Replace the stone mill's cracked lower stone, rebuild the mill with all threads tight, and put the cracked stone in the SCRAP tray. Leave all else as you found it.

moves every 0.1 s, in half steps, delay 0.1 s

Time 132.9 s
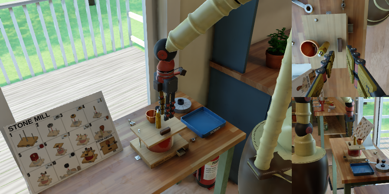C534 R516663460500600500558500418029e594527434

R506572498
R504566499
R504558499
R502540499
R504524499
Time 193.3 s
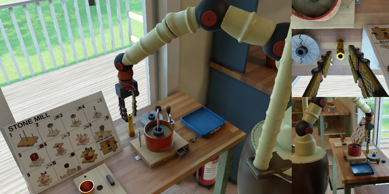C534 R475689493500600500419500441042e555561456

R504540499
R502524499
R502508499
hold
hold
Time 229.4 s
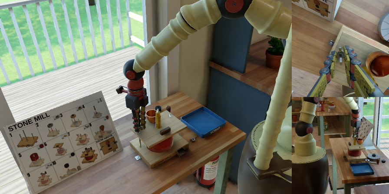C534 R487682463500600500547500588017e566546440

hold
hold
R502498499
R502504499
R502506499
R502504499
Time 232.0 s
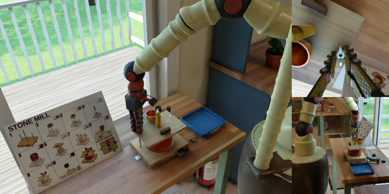C534 R487683464500600501443501418017e565547440

R504504494496616501500
R502504495496614501500
R502502495498614501500
R502502495498616501500
R502502495498616501500
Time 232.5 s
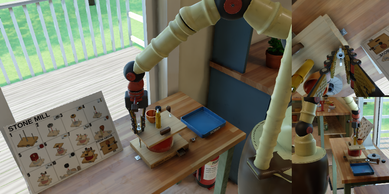C534 R487683464500600501400500508017e565547440

R500502496499616503500
R500502496499616503500
R500502496499616503500
R501502497498616501500
R501502497498608501500
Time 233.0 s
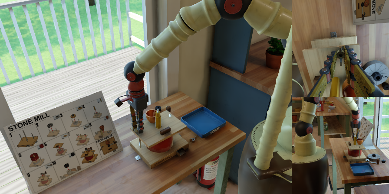C534 R487683463500600500449500586017e565547440

R501500497498570501500
R501496497
R501492497
R501488497
R501486497501502502500
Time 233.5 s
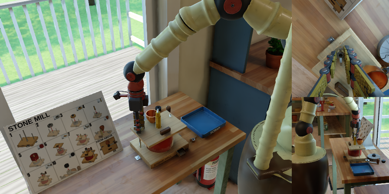C534 R487683463500600500508500600017e565547441

hold
hold
R501490497
R501494497500500500537
R501496497
hold
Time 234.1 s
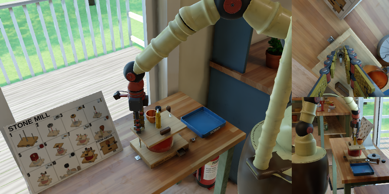C534 R487683463500600500509500600017e565546440

hold
R504498499
hold
hold
hold
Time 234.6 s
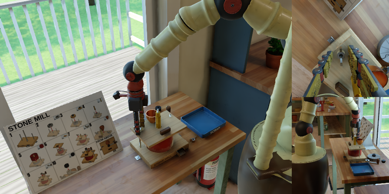C534 R487683463500600500509500600043e565547440

hold
hold
R504496499501492502500
R504496499501452502500
R504496499500410500500
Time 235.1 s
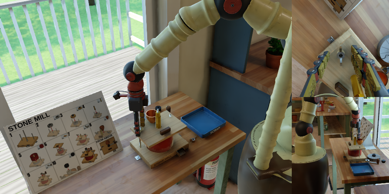C534 R487683463500600500507500600054e565546440

R502496499500390500500
R502496499502386499500
R502496499502386499500
R501496497500386500500
R503496497500386500500
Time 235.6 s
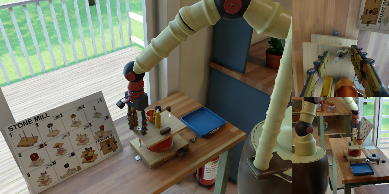C534 R487683463500600500430500572054e565546440

R504498499500386500500
R504496499500384500500
R502496499500384500500
R502496499503386501500
R504498499503386501500
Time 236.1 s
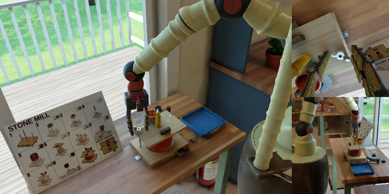C534 R487683463500600500407500464054e565547441

R504496499500386500500
R502496499500386500500
R502496499502386499500
R504496499502386499500
R501496497500386500500
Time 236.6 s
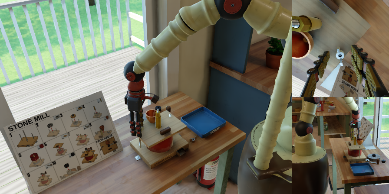C534 R487683463500600500484500401054e565547440

R502496499500386500500
R504496499501386502500
R504496499501384502500
R504496499502384499500
R502496499502386499500
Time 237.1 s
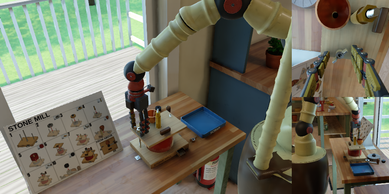C534 R487683463500600500578500438054e565546441

R501496497500386500500
R501498497500386500500
R504496499501386502500
R504496499501386502500
R504496499501386502500
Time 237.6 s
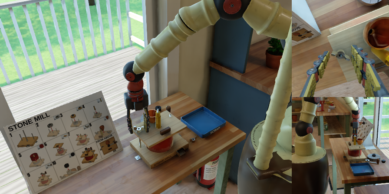C534 R487683463500600500596500527054e565547441

R502496499502394499460
R502496499502432499460
R501496497500474500460
hold
hold
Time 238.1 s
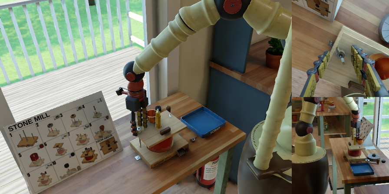C534 R487683463500600500545500589054e565547440

R504496499500500500460
R504496499500500500465
hold
hold
hold
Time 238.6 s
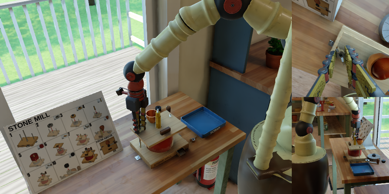C534 R487683463500600500545500589023e565547441

hold
hold
hold
hold
hold
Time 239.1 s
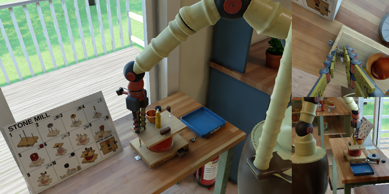C534 R487683463500600500545500589018e565547441

hold
R501496497501546502500
R501496497501594502500
R501496497500614500500
R501496497498616501500
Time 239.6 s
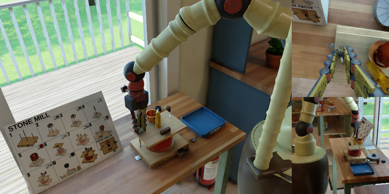C534 R487683463500600500578500562018e565546440

R502496499498616501500
R502496499500614500500
R502496499498614501500
R504496499498616501500
R504496499498616501500
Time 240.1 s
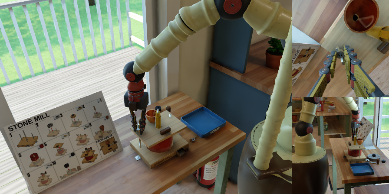C534 R487683463500600500593500463018e565547440

R504496499500614500500
R504496499500614500500
R506496498498614501500
R506496498498616501500
R506496498498616501500
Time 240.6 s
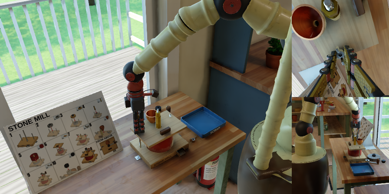C534 R487683463500600500514500401018e565547440

R506496498498614501500
R505496496498614501500
R505496496498616501500
R505496496498616501500
R505496496498614501500
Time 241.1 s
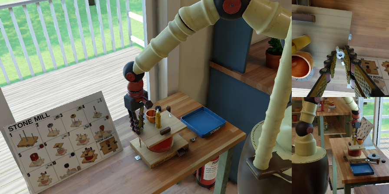C534 R487683464500600501420500440018e565547440

R504496494498614501500
R504496494498616501500
R504496494499616503500
R504496494499614503500
R502496495499614503500
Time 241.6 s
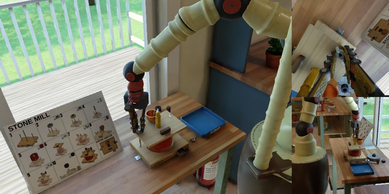C534 R487683464501600501408500539018e565547440

R502496495499614503500
R502496495499614503500
R500496496499616503500
R500496496499608503536
R500496496499568503500
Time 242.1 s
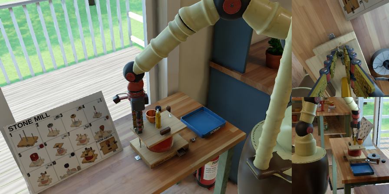C534 R487683464501600500478500598018e565547440

hold
R501496497501504502500
hold
hold
hold
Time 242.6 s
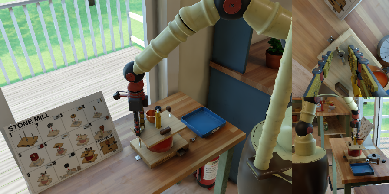C534 R487683463500600500509500600043e565547440

hold
R503496497500492500500
R503496497500452500500
R502496499500410500500
R502496499500390500500
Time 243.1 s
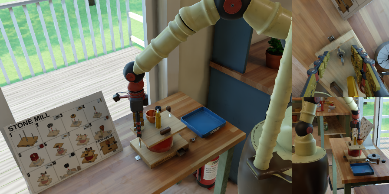C534 R487683463500600500485500599054e565547440

R502498499500386500500
R504498499501386502500
R504496499501386502500
R504494499500386500500
R502496499502386499500
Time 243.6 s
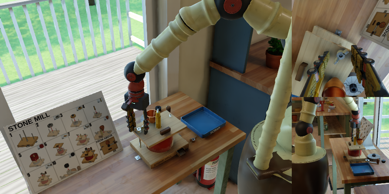C534 R487683463500600500407500537054e565547441

R502498499502386499500
R501496497500386500500
R501496497500384500500
R504496499500384500500
R504496499502386499500
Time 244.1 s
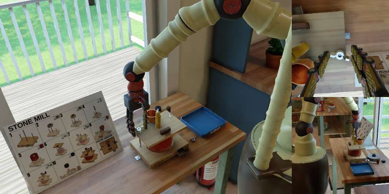C534 R487684463500600500422500437054e565547441

R502496499503386501500
R502496499501386502500
R504496499500386500500
R504496499502386499500
R502496499502386499500
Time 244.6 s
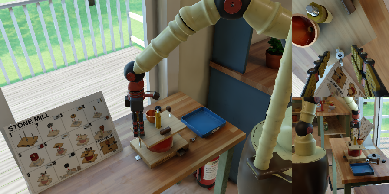C534 R487683463500600500516500401054e565547441

R501496497500386500500
R502496499500386500500
R504498499501386502500
R504498499501386502500
R504496499502386499500
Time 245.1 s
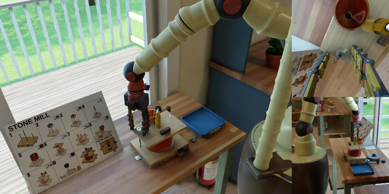C534 R487684463500600500594500465054e565547441

R502496499502384499500
R501496497500384500500
R503496497500386500500
R504496499501386502500
R504496499501394502460
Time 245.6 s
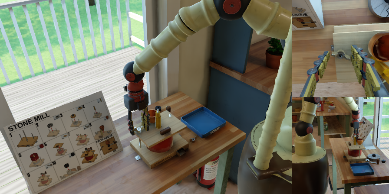C534 R487683463500600500577500564054e565547441

R504496499500432500460
R502496499500474500460
hold
hold
R504496499500502500461
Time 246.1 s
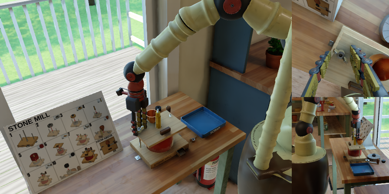C534 R487684463500600500545500589044e565547441

hold
R501496497
R499494496501500502500
hold
hold
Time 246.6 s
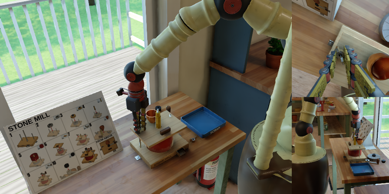C534 R487684463500600500545500589018e565547441

hold
hold
hold
R499494498500546500500
R499496498500594500500
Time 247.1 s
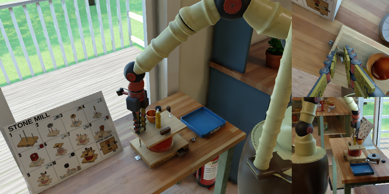C534 R487684463500600500548500588018e565547441

R499496498501614502500
R500496500500616500500
R500496500500616500500
R502496499500614500500
R502496499500614500500
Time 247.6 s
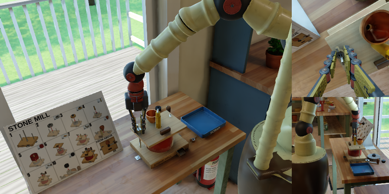C534 R487684463500600500599500514018e565547441

R503496501500616500500
R504496500498616501500
R504496500498614501500
R506496500500614500500
R506496498500616500500
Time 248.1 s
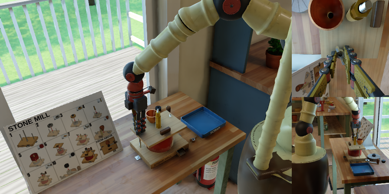C534 R486684463500600500562500421018e565547441

R506496498498616501500
R507496497498614501500
R507496497498614501500
R507496497498614501500
R507496495498616501500
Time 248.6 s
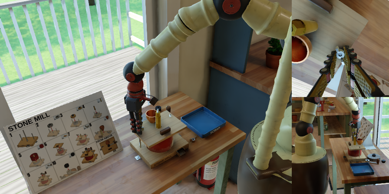C534 R486684464500600500452500412018e565547441

R507496495498616501500
R506496493498614501500
R506496493498614501500
R504496494498614501500
R504496494499614503500
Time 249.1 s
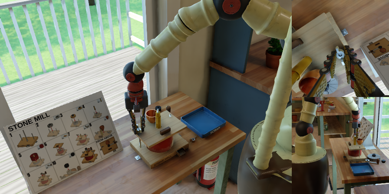C534 R487684464501600501400501498018e565547440

R503496492499616503500
R502496493499616503500
R502496493499614503500
R502496493499614503500
R500496494499614503500
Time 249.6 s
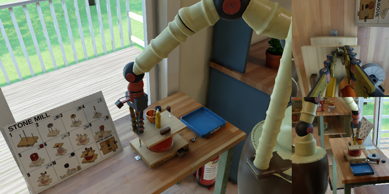C534 R487684464501600501449500586018e565547440

R500496496499608503536
R500496496500568504500
R499496496500526504500
hold
hold
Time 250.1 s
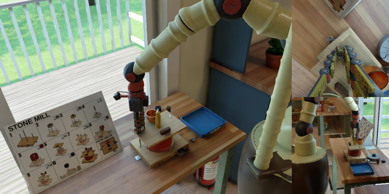C534 R487684464501600500509500600018e565547441

hold
hold
hold
hold
R504496499
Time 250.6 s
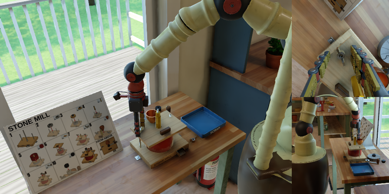C534 R487684463500600500508500600054e565547441

R504496499500492500500
R504496499502454499500
R502496499502410499500
R501496497500390500500
R501496497500386500500
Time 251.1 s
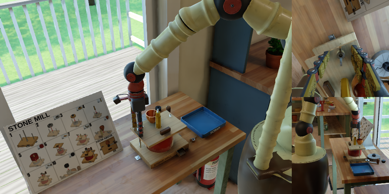C534 R487684463500600500475500597054e565547440

R504496499500386500500
R504496499502386499500
R504496499502386499500
R504496499500384500500
R502496499500384500500
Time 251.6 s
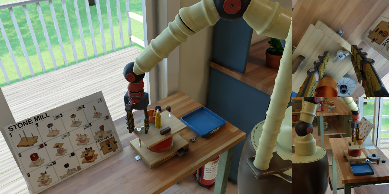C534 R487684463500600500401500517054e565547440

R502496499500386500500
R502496499500386500500
R504498499500386500500
R504496499503386501500
R504496499503386501500
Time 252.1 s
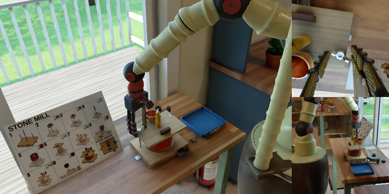C534 R487684463500600500437500422054e565547441

R501496497500386500500
R502496499500386500500
R502496499500386500500
R504496499502386499500
R502496499503384501500
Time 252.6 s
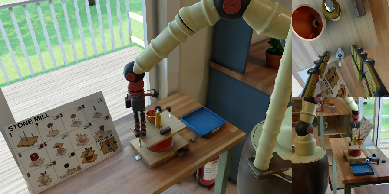C534 R487684463500600500536500407054e565547441

R501496497501384502500
R503496497500386500500
R504498499502386499500
R502498499503386501500
R502496499500386500500
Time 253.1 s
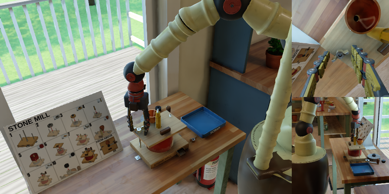C534 R487684463500600500597500475054e565547441

R504494499500386500500
R504496499500386500500
R504498499501386502500
R501496497501394502460
R501496497502432499460
